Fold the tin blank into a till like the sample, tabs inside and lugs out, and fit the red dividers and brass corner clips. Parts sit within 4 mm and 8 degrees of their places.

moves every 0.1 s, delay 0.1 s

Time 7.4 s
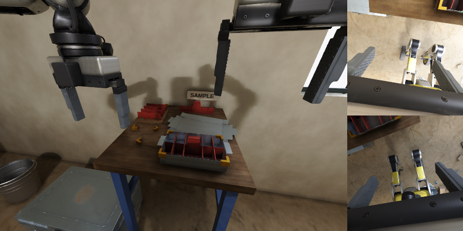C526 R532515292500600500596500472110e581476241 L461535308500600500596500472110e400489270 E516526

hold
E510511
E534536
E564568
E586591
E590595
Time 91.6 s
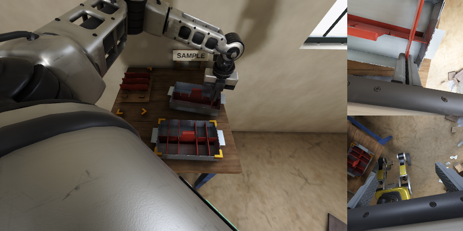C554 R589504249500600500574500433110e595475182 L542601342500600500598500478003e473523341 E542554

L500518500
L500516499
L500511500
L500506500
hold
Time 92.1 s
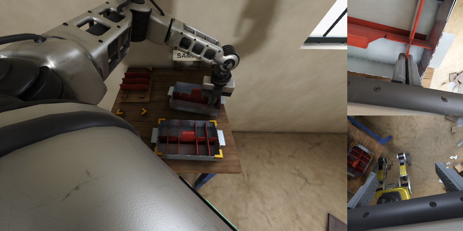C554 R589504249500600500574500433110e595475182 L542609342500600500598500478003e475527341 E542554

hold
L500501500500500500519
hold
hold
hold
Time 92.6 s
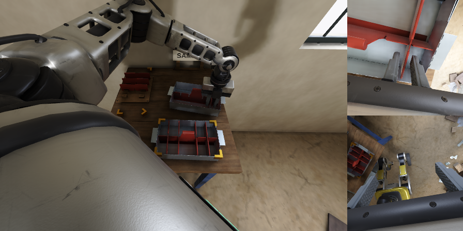C554 R589504249500600500574500433110e595475182 L542609342500600500598500478022e475528341 E542554

hold
hold
hold
L500485500
L498470501500499500500
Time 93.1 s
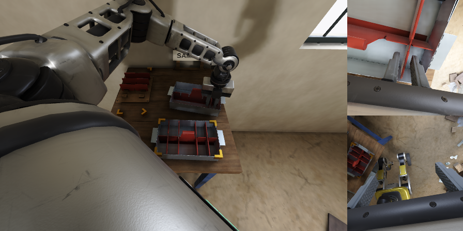C554 R589504249500600500574500433110e595475182 L542609342500600500598500478022e474527341 E542554

L489459504500493500500
L477459507500486500504
L461472513500476500500
L447490518499468500500e448491499
L440500520499464501500e445498496
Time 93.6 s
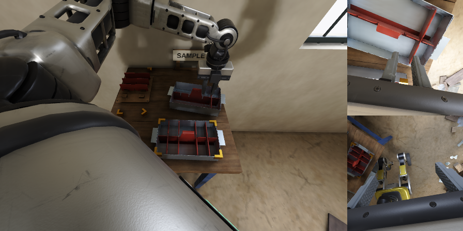C554 R589504249500600500574500433110e595475182 L530592346501600500600499505026e456519342 E542554

L440500520500463500500e443502491
L440501520500463500500
L440501520499463501500
L439500520499463501500
L440500520500463501500
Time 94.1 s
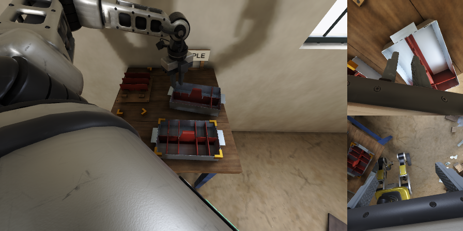C554 R589504249500600500574500433110e595475182 L501592356501600500579499561026e433521337 E542554

L440500520500463501500
L441501521500463500500
L443502520500465500500
L448504517500468501500
L464511512500478501500
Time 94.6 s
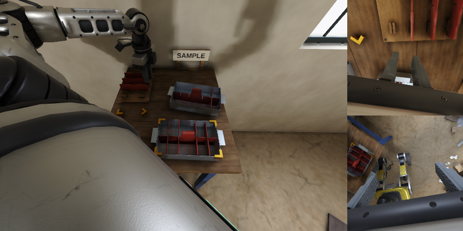C554 R589504249500600500574500433110e595475182 L469592366501600500523500597026e411527324 E542554

L481517506500489501500
L494513502
L499505501500499500500
hold
hold
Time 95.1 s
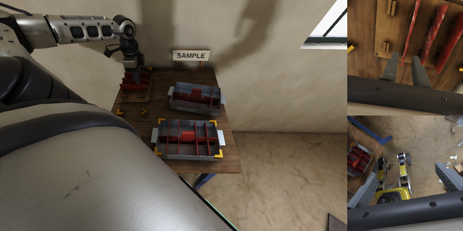C554 R589504249500600500574500433110e595475182 L459597370500600500501500600026e408528321 E542554

L501511500
L501521500
L501524500
L501521500
L500512500
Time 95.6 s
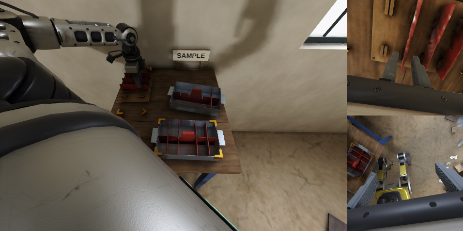C554 R589504249500600500574500433110e595475182 L459604370500600499501501600026e409528322 E542554

hold
L500500500
L500500500501500500474
hold
L500500500500500500500
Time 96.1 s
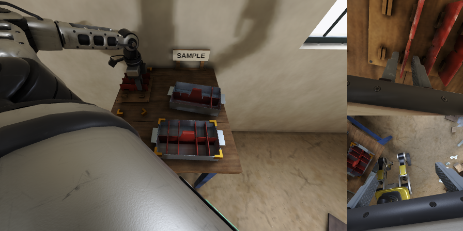C554 R589504249500600500574500433110e595475182 L459607370500600500501500600020e410528323 E542554

hold
hold
hold
L500486499
L501470499500501500500
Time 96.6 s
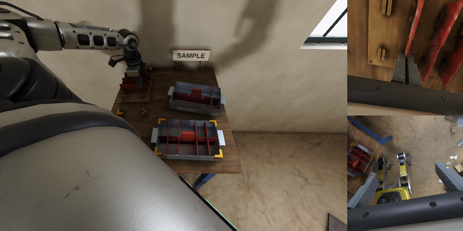C554 R589504249500600500574500433110e595475182 L459607370500600500501500600003e410528323 E542554

L505456498500504500500
L513452496500509500500
L530464490500520500500
L546483484500532501500
Re500499500 L555495481500538501500e528487524
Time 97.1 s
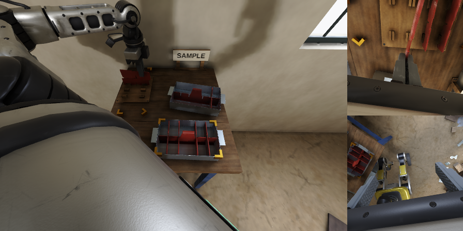C554 R589504249500600500574500433110e595475182 L471587366500600501529499596003e412526324 E542554

L557499481499539500500e532485524
L556499481500539499500e536485523
L555501480500539500500
L556500480500539500500
L556500480499539500500
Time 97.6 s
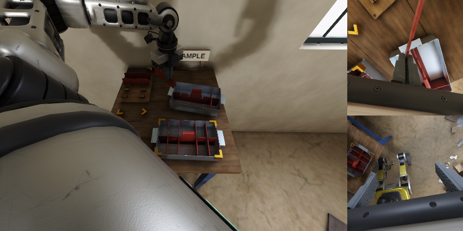C554 R589504249500600500574500433110e595475182 L501587355499600500585500552003e432520337 E542554

L556500480500538499500
L555500481500538499500e550494511
L552504482500536499500e548494507
L546509484500532499500e545499504
L530517489500521500500
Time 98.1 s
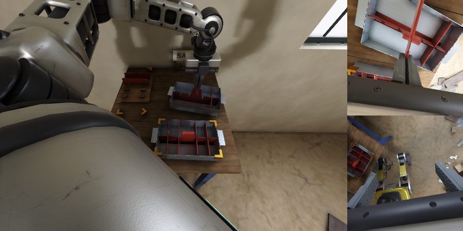C554 R589504249500600500574500433110e595475182 L526588346500600500600500493003e454517342 E542554

L514521495500510500500
L503516499
hold
hold
L500499500500500500500
L500500500
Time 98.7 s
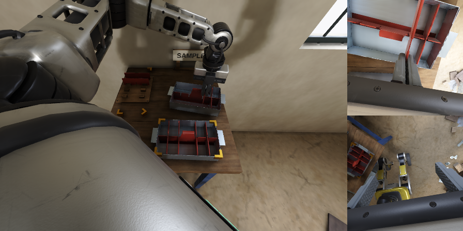C554 R589504249500600500574500433110e595475182 L532594344500600500598500479003e463520342 E542554

L499506500
L499512500
L499514501
L500513501
L500513500
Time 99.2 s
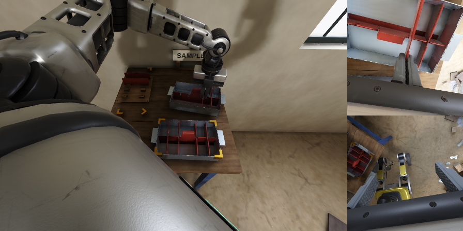C554 R589504249500600500574500433110e595475182 L532599344500600500598500479003e463522342 E542554

L500513500
L500516500
L500518500
L500515499
L500511499
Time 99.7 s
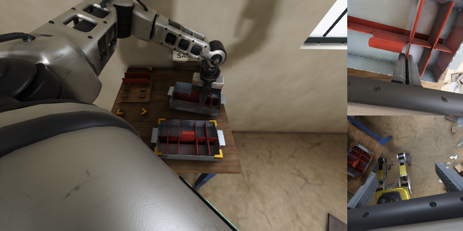C554 R589504249500600500574500433110e595475182 L532607344500600500598500479003e465525342 E542554

L500506500
hold
hold
L500501501500500500519
hold
